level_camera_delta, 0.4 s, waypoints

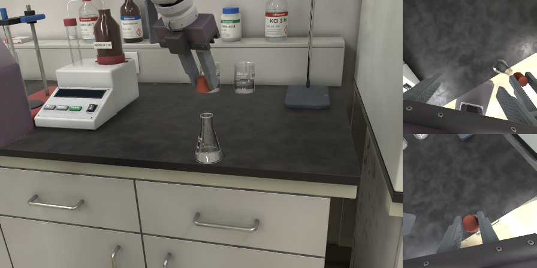R -4 205 772, 25 90 37, 83 0 -55, 30. L -89 136 874, 0 100 0, 50 0 -87, 110. Camera 384, -2 39 92, 100 5 0

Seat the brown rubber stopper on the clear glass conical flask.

R502537502500500500470 L500500500500500500500
